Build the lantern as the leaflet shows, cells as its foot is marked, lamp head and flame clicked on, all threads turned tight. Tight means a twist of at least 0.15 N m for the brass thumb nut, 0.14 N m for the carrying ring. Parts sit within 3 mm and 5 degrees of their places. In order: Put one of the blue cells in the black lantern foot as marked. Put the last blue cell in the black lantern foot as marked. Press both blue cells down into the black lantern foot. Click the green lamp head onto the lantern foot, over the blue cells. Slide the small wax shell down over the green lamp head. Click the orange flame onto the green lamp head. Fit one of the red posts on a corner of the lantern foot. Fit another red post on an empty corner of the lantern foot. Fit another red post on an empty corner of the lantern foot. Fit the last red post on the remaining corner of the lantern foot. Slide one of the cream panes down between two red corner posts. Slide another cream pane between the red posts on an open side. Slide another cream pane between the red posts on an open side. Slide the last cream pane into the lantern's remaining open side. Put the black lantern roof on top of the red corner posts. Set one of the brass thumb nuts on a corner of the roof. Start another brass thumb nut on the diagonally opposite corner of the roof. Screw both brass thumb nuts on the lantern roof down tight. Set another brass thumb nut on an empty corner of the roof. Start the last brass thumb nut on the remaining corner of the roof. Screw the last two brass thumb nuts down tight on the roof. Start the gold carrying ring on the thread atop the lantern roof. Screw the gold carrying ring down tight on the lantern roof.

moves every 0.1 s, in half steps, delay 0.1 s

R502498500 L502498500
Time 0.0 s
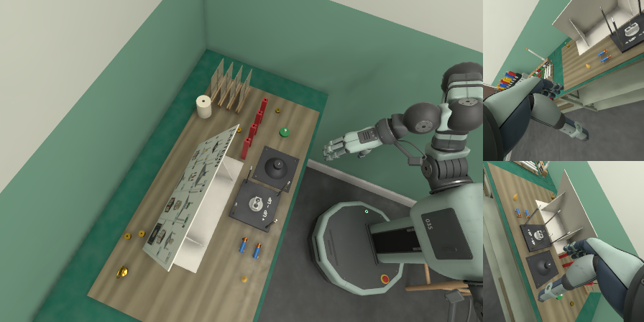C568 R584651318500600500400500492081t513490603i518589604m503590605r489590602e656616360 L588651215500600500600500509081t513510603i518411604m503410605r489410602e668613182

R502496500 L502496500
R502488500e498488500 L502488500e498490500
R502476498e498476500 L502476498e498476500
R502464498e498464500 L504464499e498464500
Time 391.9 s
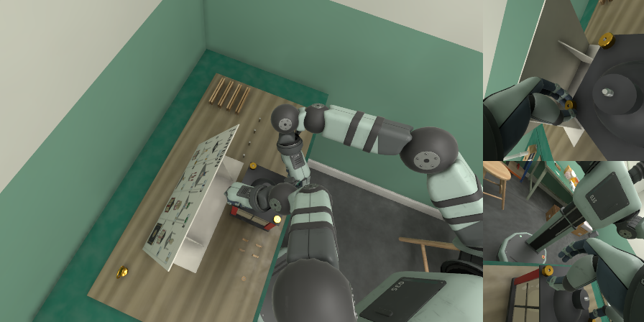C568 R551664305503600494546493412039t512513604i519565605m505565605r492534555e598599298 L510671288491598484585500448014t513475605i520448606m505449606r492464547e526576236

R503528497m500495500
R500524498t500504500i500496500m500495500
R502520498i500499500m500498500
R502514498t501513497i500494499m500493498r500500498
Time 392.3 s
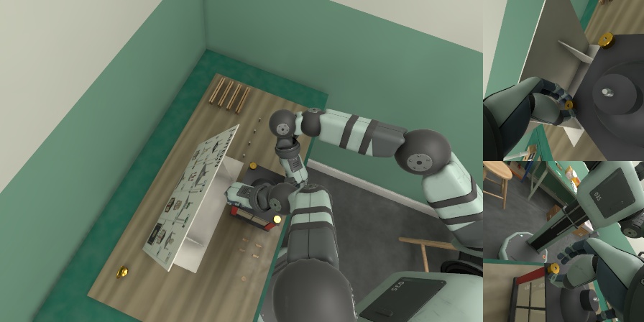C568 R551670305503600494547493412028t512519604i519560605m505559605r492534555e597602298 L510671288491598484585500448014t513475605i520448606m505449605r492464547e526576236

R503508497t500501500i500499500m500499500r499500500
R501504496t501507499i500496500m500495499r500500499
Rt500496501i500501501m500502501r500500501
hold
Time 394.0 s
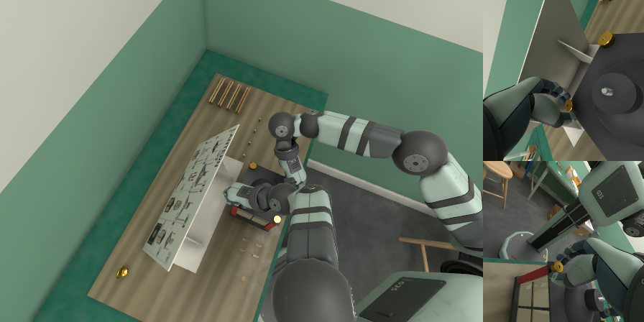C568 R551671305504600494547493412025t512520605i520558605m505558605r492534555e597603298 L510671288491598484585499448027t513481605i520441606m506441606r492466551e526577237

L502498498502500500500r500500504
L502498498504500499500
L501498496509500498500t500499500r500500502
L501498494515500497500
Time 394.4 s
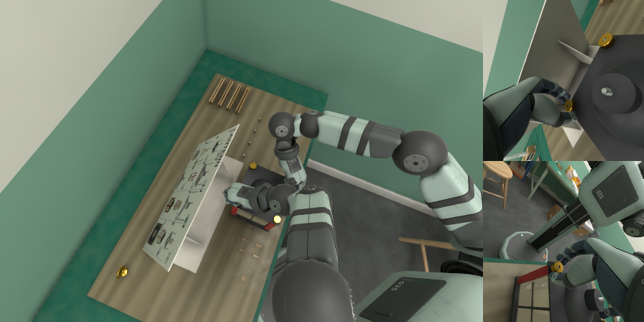C568 R551671305503600494547493412025t512520605i520558605m505558605r492534555e597603298 L510671288491599487585500448026t513480605i520442606m506441606r492466555e525576236

L501498494517500498500
L501500496517500498500
L501500496517500498500
L501500496516500500500
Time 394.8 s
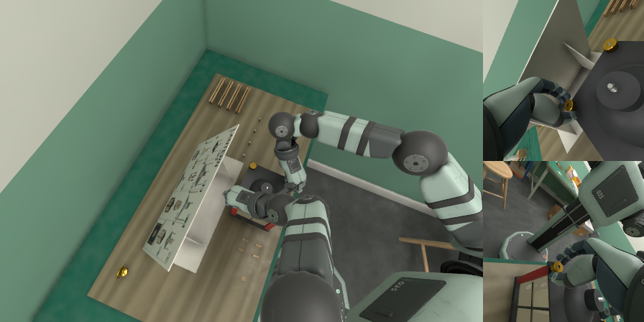C568 R551671305504600494547493412025t512520605i520558605m505558605r492534555e597603298 L510671287493600499585505448025t513479605i520442606m506441606r492466555e522575232

L501500496510500500500
L503500497504500499500
hold
hold
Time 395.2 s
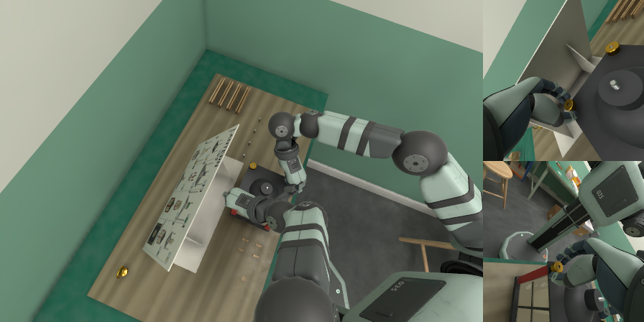C568 R551671305504600494547493412025t512520605i520558605m505558605r492534555e597603298 L510671287494600504585507449025t513479605i520442606m506441606r492466555e521575231

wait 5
R502500498500502500500t500504500i500496500m500496500 L502500500500502500500t500496500i500505500m500504500
R502500498500506500500t500506500i500495500m500495500 L502500500500506500500t500494500i500507500m500506500
R502500498500514500500i500494500m500495500 L502500498500514500500e481506492
R503500497500524500500t500500499i500494500m500495500 L503500497500524502500t500499500i500507500m500506500
R503500497500544500500t501503499i500498499m500499499 L503500497500544500500t500498499i500503499m500502499
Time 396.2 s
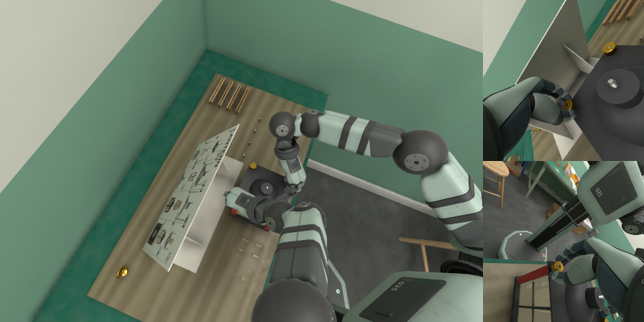C568 R551671305503600494541493409018t512523605i520553606m505554606r492534555e599602299 L510672288494600504582507443017t513476605i520447606m506446606r492466555e518575229

R502500498500564500500t501509498i500497499m500497499r500500499 L500500498500566500500t500493498i499505498m500503498
R502498498502582502500t502514496i499496498m500496498r500500497 L503502497500582500500t500488496i499507497m499505497r500500498e430508417
R502498498502590502500t502515496i499495498m499494498 L503500497502590500500t500485495i499508497m499506497e431516413
R502498498500594500500i499494498e584468529 L502500498500596500500t500486496r500500497
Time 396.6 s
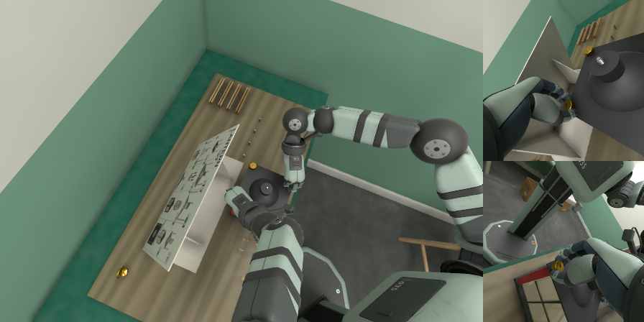C568 R551672305500600494493494400015t512525604i520552605m506553605r492534553e611595305 L510672287496600505545507411015t514475604i520447606m505447605r492466554e505577214

R500498498500598500500r500500498 L500498500500600498500
R500498498500600502500r500500498 L500498500502604500500r500500498
R502498498500604502500r500500498 L500498500502606500500
R500498498500606502500 L502498500502608500500r500500498
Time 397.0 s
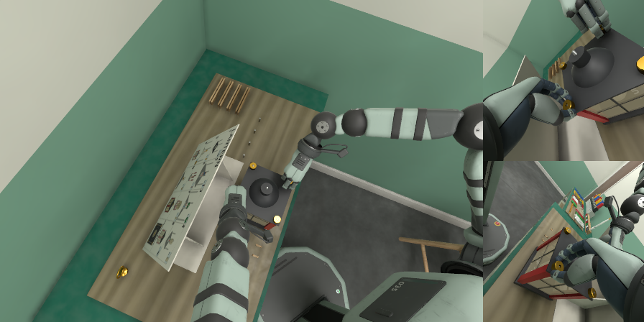C568 R551672305495600495430493429015t512525604i520552605m505552605r492534551e629589308 L510672287501600506475506403014t513475604i521448605m505447605r492466552e494585204

R500498498502606500500r500500498 L502498500502608500500
R500498498502606500500 L502498500502608500500
R500500498500606500500e493470478 L502498500500606500500r500500498
R500500498500606502500t503513496r500501498 L502498500500606500500
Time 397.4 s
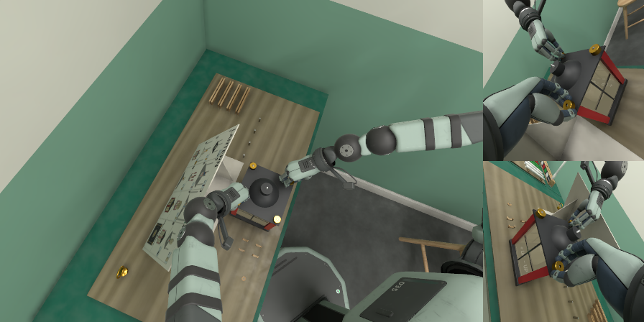C568 R551672304493600500400493497014t512525604i520552605m505553605r492534549e634582305 L510672288506600504415507448014t513475604i521448605m505448605r492466550e495590216

R500500498502604500500e433474462 L504498501500604500500
R500500498502600500500e411484458 L504498499500600500500
R500500498500596500500 L504500499500596502500i498508498r500499499
R500498500500594500500i498493498r500501499 L504498499500592502500
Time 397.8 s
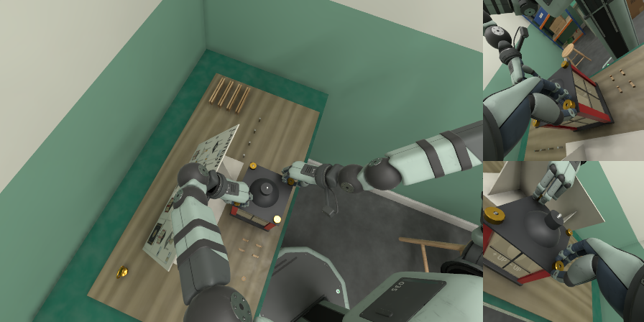C568 R551672305495600505424493564014t512526604i520552605m505553605r492535547e618577295 L510672288507600499402507519014t513475604i521448605m505448605r492466548e504596234

R502498500502590500500 L504498499500586502500
R502498498502580500500 L504498499498576500500
R502498498502560500500 L504498499498558500500i498509497m501505499r500499499
R502500500500540502500 L504498499500538500500
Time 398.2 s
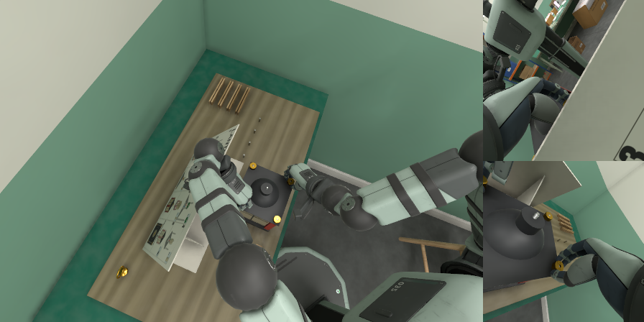C568 R551671305498600507473492596015t513526604i520553605m504553605r492536547e601578282 L510672288505600495429507570014t513475604i520448606m505448605r492465548e513601245

R504498499500520502500 L505498497500518502500
R504498499 L505498497500506502500
hold
hold
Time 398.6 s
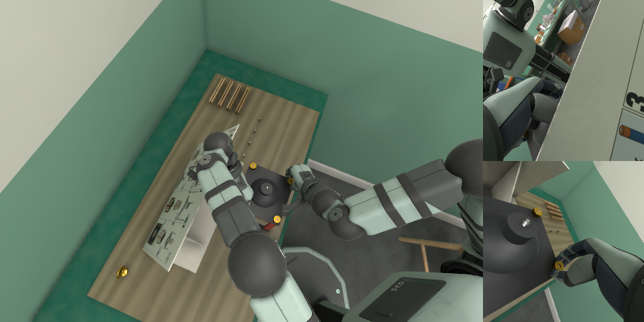C568 R551672305498600507486493599015t513525604i519553605m504553605r492536546e599579280 L510672288503600494438507579015t513475605i520448606m506448605r492464547e514601246

hold
hold
R504498501 L505498497
L507498497
Rt501513497
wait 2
R504500501500496500500t501512497i499494498 L505498497500496500500t499487496i499507498
R506500501500490500500t500505498i500497499m500498499 L505498497500488500500t500494498i500503499m500502499
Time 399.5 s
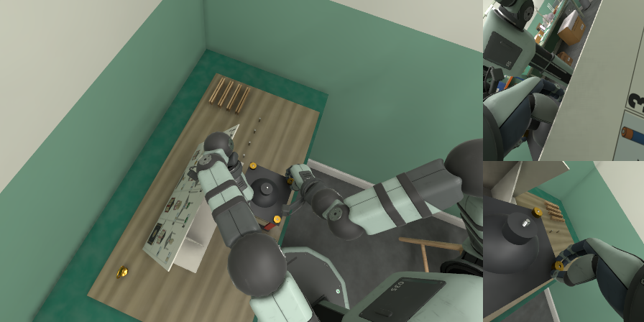C568 R551671305498600507485493599015t512525605i519552605m504552605r492536546e599578281 L511672288503600494438507578015t513476605i519448606m506448605r492464547e514601246

R506498501500472500500t500500499i500501500m500501500 L504498499500472500500t501500500i500499500m500499500
R504498501500450500500t500500499e545492539 L504498499500450500500t501500500
R504498499500424500500t499500500i500501500m500501500 L504498499500424500500t501500500i500499500m500499500
R506498499500404500500t499500500i500501500m500502500 L503498497500404500500t501500500i500499500m500499500
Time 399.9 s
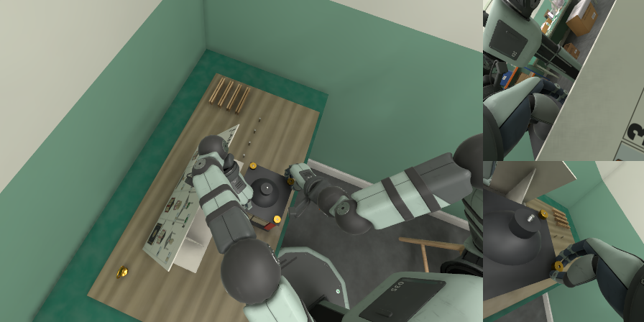C568 R551671305497600507460493592018t513523604i520553605m504553605r492536546e608576288 L511672288505600495420507559018t513478605i520447606m506447605r492464547e508599240

R504498499500398500500t499499500i500502500m500503500e607492561 L503496497500398500500t501501500i500498500m500498500
R504498499500398502500t500496500i500504500m500504500e595496544 L503496497500402500500t501504500i499496500m500495500
R500496498500398502500t500497500i499504500 L501496496502402500500m500496500e456474414
R500496498500394502500i500502500 L501498496502398500500t501503499i500497500
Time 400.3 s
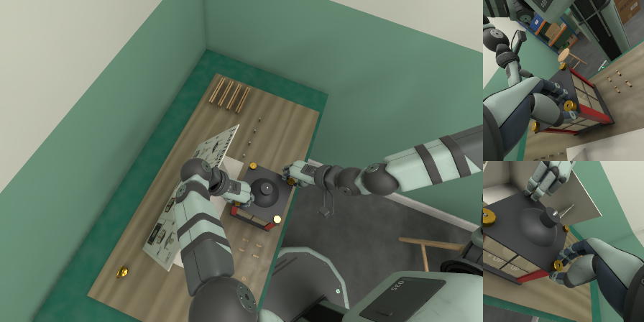C568 R552672305494600503410493543024t513521605i520557606m504557605r492536546e628576299 L511671288506600500401506492024t513481605i519444606m506444605r492464547e498592223

R500498500500390502500r500499502 L502498498500394500500t500499500r500501503
R502496500498388502500r500499504 L502498500500390500500r500502505
R502498500498388502500t500501500m501501500r500500505 L500498500500388500500t499498500r500501507
R502498500500388500500r500499505 L500500498502388500500r500501505
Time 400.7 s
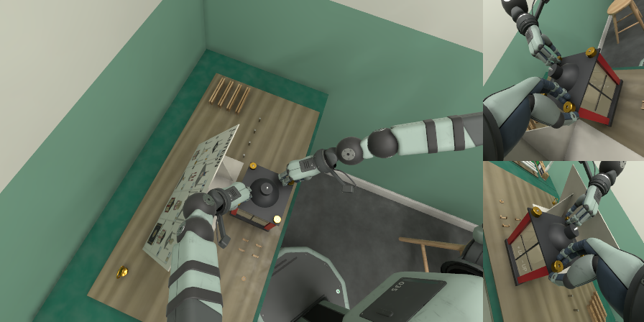C568 R551671305494600498406493467026t513520605i520558606m505558605r492535549e632585306 L511671288504600504435506424026t513481605i520442606m506442605r492466550e494587206

R500500498500388500500r500499504 L502500498502390500500r500500504e512476482
R501498496500390500500r500499504 L502498498500392500500
R502500498500396500500 L502498498500396502500e544464551
R504498499500404500500 L502496500502402502500
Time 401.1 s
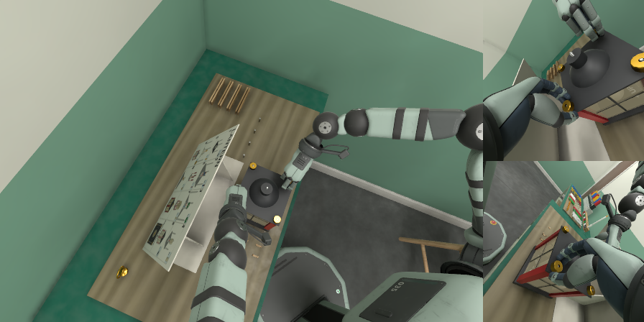C568 R551671305497600494457493410025t513520605i520558606m505558605r492534554e616593306 L510672287499600506508506400025t513480605i520442606m506442605r492466555e499580207

R504498499500408498500 L504498501502408500500
R504498499500412498500 L504498501500412500500
R503498497500418500500 L504498501500416500500
R503498497500436500500 L502498500500432500500
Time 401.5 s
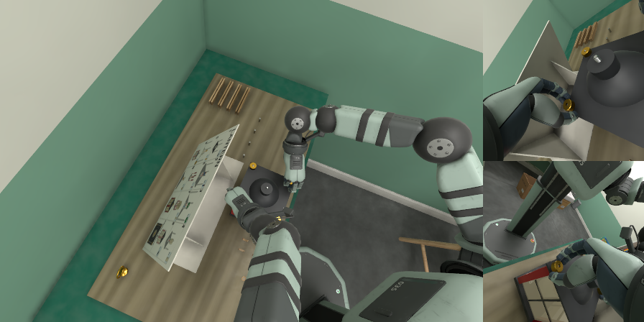C568 R551671305501600494521494402025t513520605i520558606m505558605r492534555e601601301 L510672287495600505566507426025t513480605i520442606m506442605r492466555e517574226

R503500497500456498500 L502498498502454500500e541508546
R502500498500478498500 L502498498502476500500
L500498498500490500500
hold
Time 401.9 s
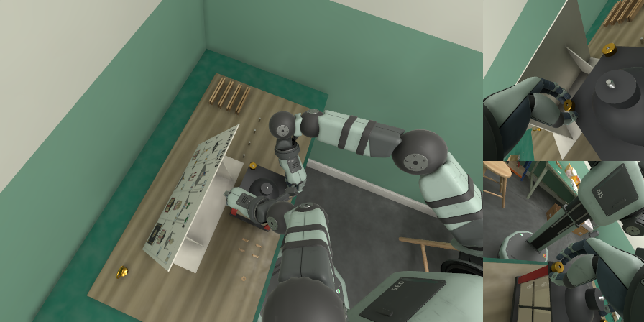C568 R551671306504600494547493412025t513520605i520558606m505558605r492534555e597604298 L511671287493600504585508448025t513480605i520442606m506442605r492466555e523574232

R503498497
hold
hold
hold
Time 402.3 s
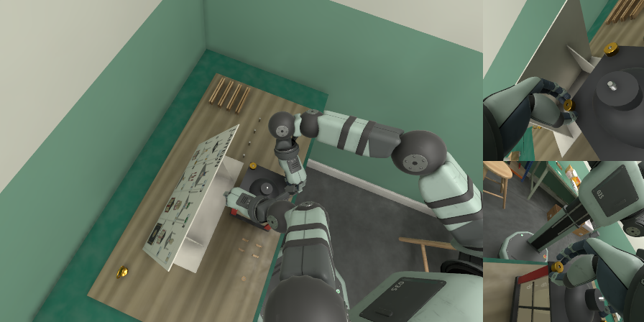C568 R551671305504600494547493412025t513520605i520558606m505558605r492534555e597603298 L511671287493600504585508448025t513480605i520442606m506442605r492466555e523574232

L500500498
R501498496 L498500500
hold
hold
R502500498
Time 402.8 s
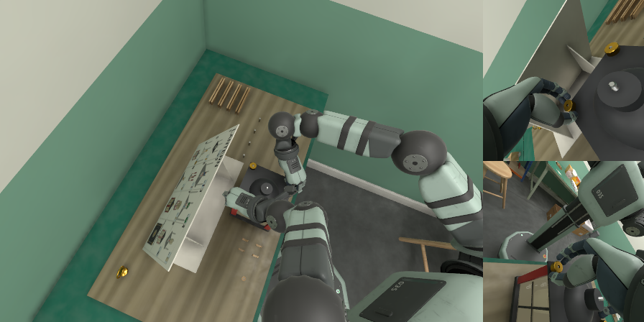C568 R551671305504600494547493412025t513520605i520558606m505558605r492534555e597603298 L510671288493600504585507448025t513480605i520442606m506442605r492466555e523574232

hold
Rt500503500i500496500m500497500 L502500498500502500500t500497500i500504500m499504500
R501500496500502500500t500505500i500494500m500495500 Lt500495500i500506500m499506500
R501500496500508500500t500505500i500494500m500495500 L500500498500508500500t500495500i500506500
R503500497500516500500t500505500i500494500m500495500 L500498498500516500500t500495500i500507500m500506500
R503498497500530500500t500499500i500499500m500495500 L501498496500532500500t500498499i500502499m500501499
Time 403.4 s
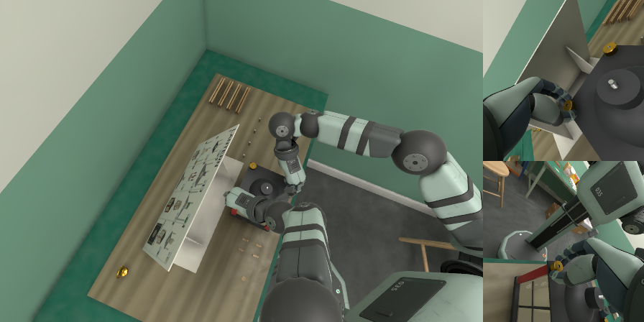C568 R551671305503600494542493409018t512523605i520553606m505553605r492534555e598603299 L510672288494600504582507443017t513477605i520447606m505447606r492466555e521574230

R502500498500554502500m500495500 L501500496500554500500t500492498i500504498m500503498r500500499
R502500498500572502500t501507498i499496498m500498499 L503500497500572500500t501488496i499506497m500504497r500500497
R502498498500584500500t502513497i499493498m500498498r500500498 L502500498502582500500t500487497i499507498m500505498
R502498498500588500500t502517495i499492497m499496497 L500500498502588500500t500488497i499508498m500506498
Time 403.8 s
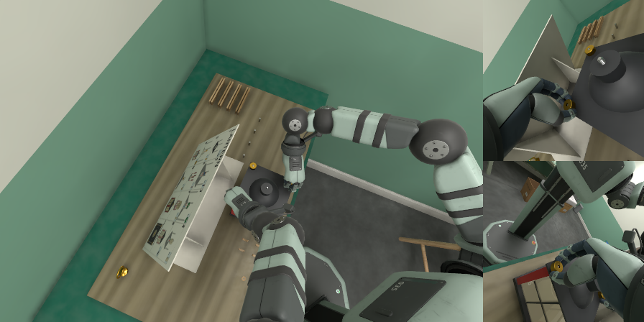C568 R551672305500600493496493400016t512523605i520552605m506552605r492534555e608597304 L510672288496600506547507412015t514475604i520447605m505448605r492466553e507576217

R502498498500592500500t502513497i499493499r500500497e581462522 L500500498500596500500r500500498
R503498497500598502500t502511498i499495499m500497499 L500500500500600500500r500500498
R503498497502602502500t502512497i499494499m500497499r500500498 L502500500502604500500r500500498
R502500498500604500500t503514496i499494498m500496499r500500498 L502498498502606500500
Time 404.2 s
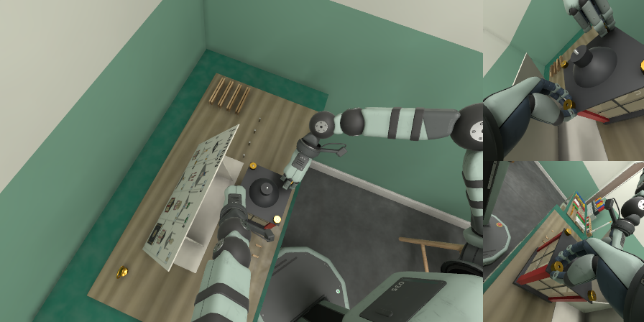C568 R551672305495600495432493427015t511524605i520551606m505552605r492534552e625589307 L510672288502600506480506402014t513475604i521448606m505449605r492466551e494585203

R502500498500606500500t504515496i499493498m500495498r500500498 L502498498502608500500t500488496m500505498r500500498
R503498497500606500500r500500498 L502500498502608502500
R503500497502606500500r500500498 L502498498500608502500
R503500497502606500500r500501498 L502498498500608500500r500499498
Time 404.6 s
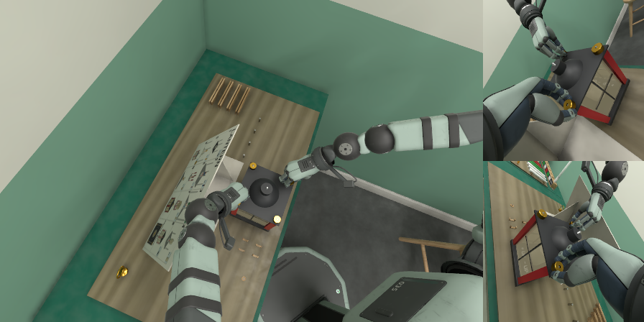C568 R551672305493600499400493494014t511525605i520551606m505552605r492534550e633581304 L510672288505600504417506445014t513475604i521448606m505448605r492466549e494589213

R501500496500604500500e448464456 L502498498500606500500
R501500496500602500500e431484462 L502498498500602500500
R501500496502600500500t505513496i498492497r500501499e415502469 L502500498498600500500
R501500496502598500500 L502498498498598500500i498508497r499499499
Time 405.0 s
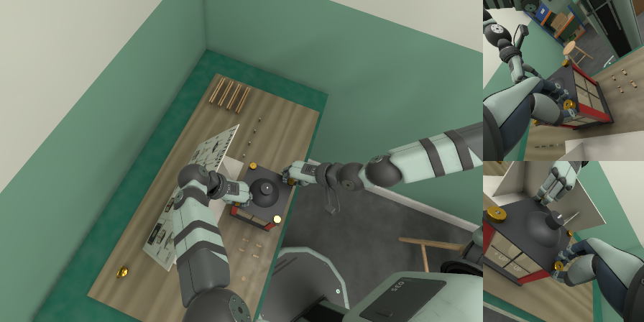C568 R551672305494600504422493562014t512525605i521552606m506553605r492535548e621577297 L510672288506600499401507516014t514475604i521448606m505448605r492465547e502595232

R501500496500594500500e390504432 L503498497500592500500
R499500496500590500500 L503498497500586500500
R499500496500574500500 L503498497500570502500
R501500496500554500500 L502498498500550502500
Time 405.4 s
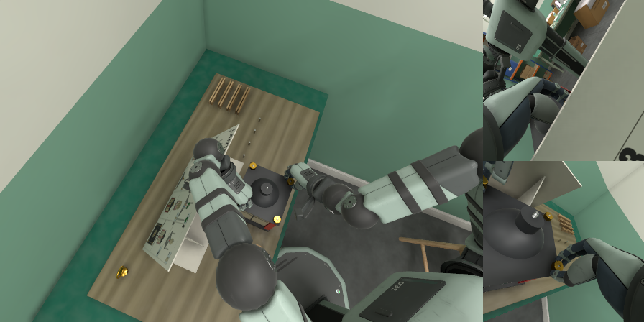C568 R551672305497600507472493596015t513525605i520552606m506552605r492536548e603578284 L510672288504600495428507570014t513475604i520448605m505448605r491464546e512600244

R501500496500532500500 L502498498500530500500
Rt503511497r500501499
Rt502509498i499493498m499496499
Rt502510497m499496498
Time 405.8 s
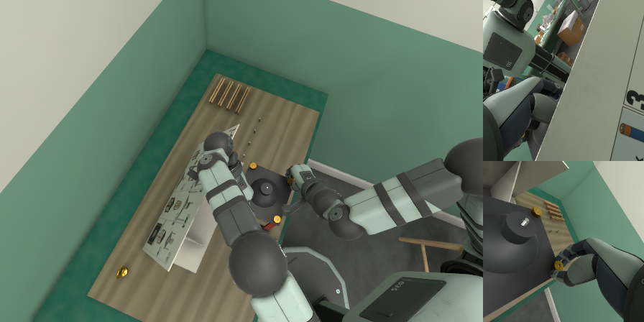C568 R551672305498600507486493599015t513525605i520552606m505552605r492537547e599579281 L511672288504600494438507578014t513475604i520448605m505448605r491464546e514601246

Rt502512497i498492498m500495498
Rt502513496i498491497m500494497
R501498496500498500500t502508498i499494498m500496498 L500498498500498500500t500493498i499505499m500503499
R500498498500494500500t500501500i500499500m500499500 L500498498500494500500t500499500i500501500m500501500
R500498498500484500500t500499500i501500500m500501500 L501498496500484500500t500501500i500499500m500499500
R502498498500466500500t500499500i500501500 L501498496500466500500
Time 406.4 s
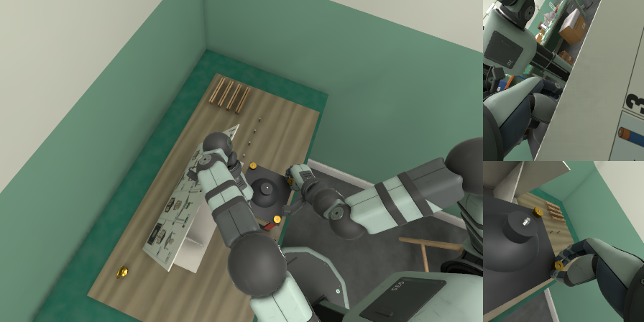C568 R551671305498600507481493598017t512524605i521553606m505553605r492537547e600578282 L510672288504600494434507575017t513476604i521447606m505447606r491464546e513601246

R502498498500442500500t500499500m500501500 L500498498500442500500t500501500i500499500m500499500
R502498498500418500500t500499500i500501500m500501500e583496570 L502498498500418500500i500499500
R502498498500402500500t500496500i500504500m500504500e605496573 L503498497500402500500t500503500i500497500m500497500
R504500501500398500500i500505500m500505500r500498503e601492551 L503496497500400500500m500497499
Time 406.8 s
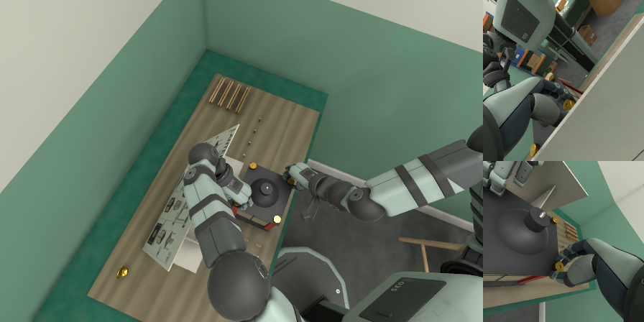C568 R551672305495600505433493574021t512522605i521555606m505555606r492537547e615576293 L510672288506600497405507530020t513478604i521445606m505445606r491464546e504597235

R504498499500400500500t500498500r500497505e590502545 L503496497500402500500t500501500m500498499
R502496498500398500500i499501499m500501500r500498506 L501496496502400500500i500498500m500498500r500501504
R502496500500394502500r500499505 L500498498502396500500
R502498502500390502500r500500504 L502500500500394500500t500501500r501501504e472482414
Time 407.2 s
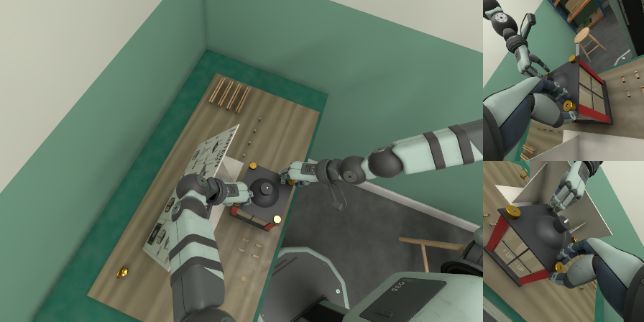C568 R551671304493600501401493511026t512520605i520558605m505559606r492534553e632580303 L510671287506600503409507459024t513479604i521442606m505442605r491465549e495590217

R502500502500388500500 L502500500500390500500t500501500i499500500r501501505
R502500500500388500500 L502498498500388500500
R502498498500388500500 L501498496500388500500r500501504
R502498498500388500500 L502498498500390502500r500500502
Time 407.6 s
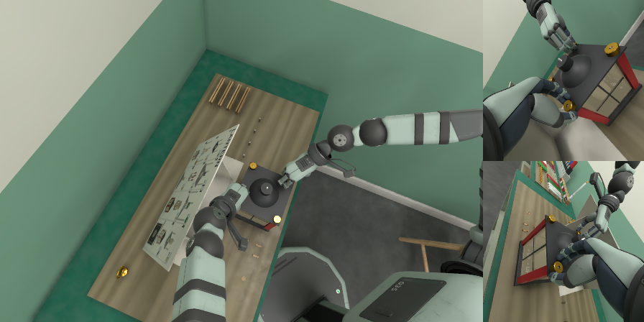C568 R551671305495600496423493436026t512520605i520558605m505558605r492534555e628587307 L510672287503600506466506406025t513479604i520442606m505442605r492466554e494586203

R502498498500392500500 L502498500500392502500e534464530
R502500498500398500500 L502498500502398502500e545466557
R504500499500406500500 L502498500502406500500
R502498498500410498500 L502498500500410500500
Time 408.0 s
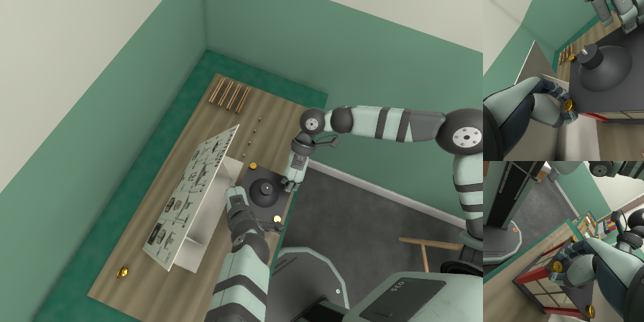C568 R551671305498600494487493401026t512520605i520558605m505558605r492534555e611595305 L510672287497600506537507408025t513480604i520442606m505442605r492466555e503578213

R502498498500414498500 L504498501500412500500
R503498497500422498500 L504498501502420500500
R504498499500442498500 L504498499502438500500
R502498498500462500500 L502498498500460500500
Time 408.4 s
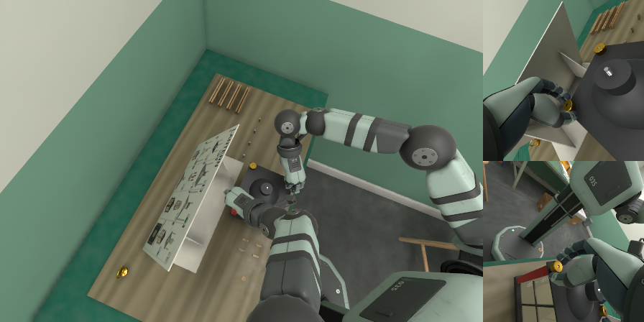C568 R551671305503600494540493409026t512520605i520558605m505558605r492534555e598602299 L510672288494600504580508441025t513480604i520442606m505442605r492466555e520574230

R501498496500482500500 L500498498500480500500
R503500497
hold
hold
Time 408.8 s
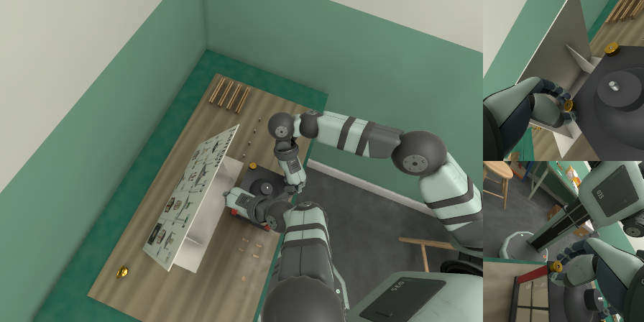C568 R551671305503600494547493412026t512520605i520558605m505558605r492534555e597603298 L510671287493600504585508448025t513480604i520442606m505442605r492466555e523574232

R503500497500502500500t500504500i500498500m500497500 L502500498500502500500t500498500i500504500m500503500
R503500497500506500500t500506500i500496500m500495500 L501500496500506500500t500496500i500506500m500505500
R503500497500514500500t500506500i500496500m500495500 L501498496500512500500t500496500i500506500m500505500
R502500498500524500500t500500499i500495500m500494500 L500498498500522500500t500496500i500507499m500506499
R502498498500544500500i500495500m500494500 L502500498500546500500t500501500i500502499m500506500e448506460
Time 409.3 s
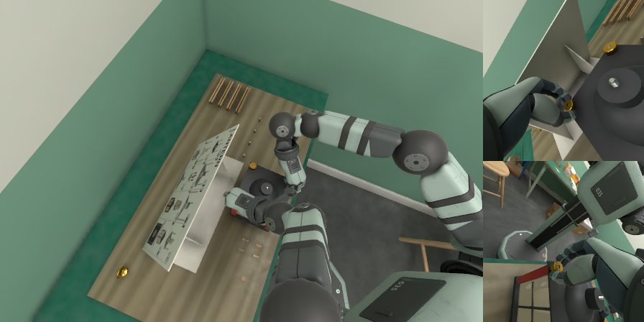C568 R551672305503600494541493409019t512523605i520554605m505554606r492534555e598602299 L510672287494600504582507443018t513477604i520447606m505447605r492466555e520574229

R505498497500566500500i500495500m500497500 L503500497500566500500m500505500
R502498498500582500500t501507499i500500499m500499499 L503500495500582500500t500496499i499504499m500501499e430506421
R502498498502588502500t502512498i500499499m500497498r500500499 L505500497500590500500t500490498i499507499m500503498r500500498
R504498501502594502500t502514497i499498498m500496497r500500497 L507500497500596500500t501486497i499510498m500505497
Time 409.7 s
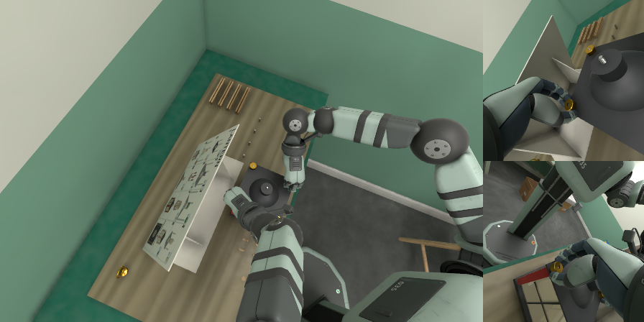C568 R551672305500600493493493400017t512523604i520552605m505551606r492534555e611595304 L509672287496600506545507411016t513477604i520446606m505449605r492466555e506575214

R502498498500598502500t501510498m500496498e585466521 L505498497500600498500t501488497i499510497r500500497
R503498497500602500500t501510498i499496499m500495498 L505498497500604498500
R503498497500604500500r500500498 L505498497502608500500r500500498
R503498497500606502500t502512497i499495499m500495498r500500498 L505498497502608500500r500500498
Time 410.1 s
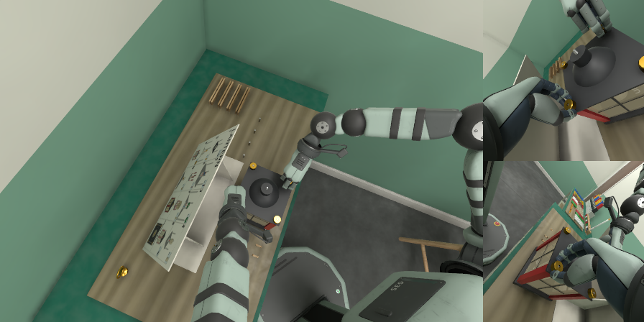C568 R551672305496600495430494429015t512524605i520553605m505552605r492534552e628587307 L510672288501600506476506403014t512475604i521448606m505449605r492466552e495584204

R503498497502606502500t503514496m500494497r500500498 L505498497500608500500
R503498497502606500500r500500498 L505498497498608500500r500500498
R501498496500606500500r500500498e491470475 L503498497498608500500
R501498496500606500500t503513496r500501498 L503498497498608500500t503488496r500500498
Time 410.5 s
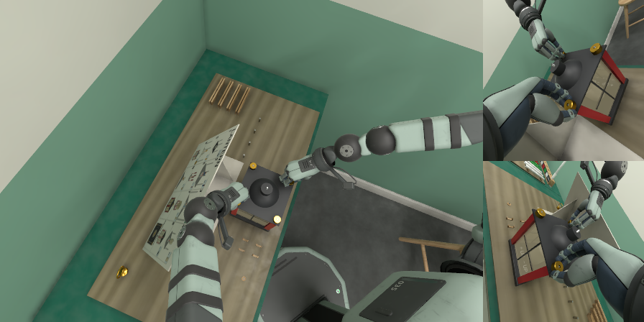C568 R551672305494600500400494498015t512525604i520553605m505552605r492534550e633580303 L510672288505600504415506447014t512475604i521448606m505449605r492466550e496589216

R501500496502602500500e433474458 L503498495500604500500
R501500496502600500500e417496467 L503498495500602500500t503490497i498508497m500504498r500499498
R499498496502600500500t502512497i499493498r500501499e400506459 L503498495498598502500t503489497m500505498
R499498496502596500500 L503498497498596502500t503488497
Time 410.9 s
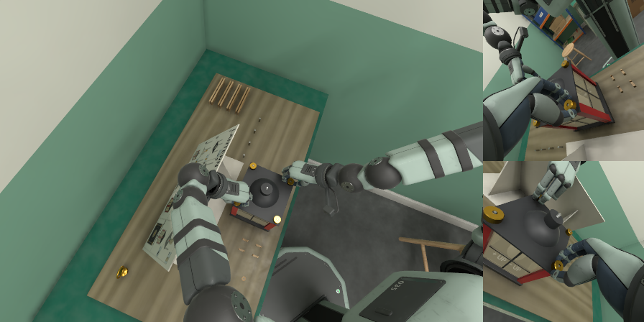C568 R551672305494600504424493565015t513526604i520554605m505552605r492535548e618577295 L510672288507600499402507519015t513476604i520448606m505449605r492466548e504596234

R499498496502592500500 L503498497500590502500i499509498r499499499
R501498496502580500500t501510497i499494498 L501498496500576500500
R501498496500560500500t501509497i499495498m500495498 L501498496500556502500
R501498496500538500500t501508498 L501498496500536502500
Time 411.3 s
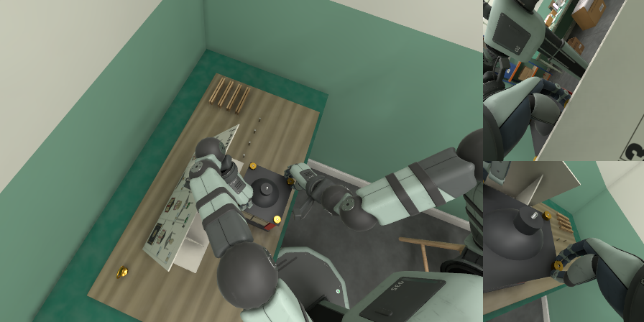C568 R551672305498600507475492596015t512525604i520553605m505552605r492536547e601579283 L511672288505600495430507571014t513476604i521448606m505449605r491464547e513601245

L501498496500516502500
Ri499495499
Rt502510498
Rt502508498
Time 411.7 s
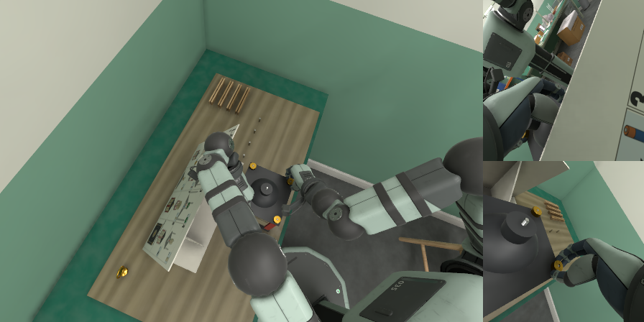C568 R551672305499600507486493599015t512525604i520553605m506552605r492536547e599579281 L511672288504600494439507579014t513476604i521448606m506449605r491464547e514601246

L501498496500500500500
Rt501508498
hold
hold
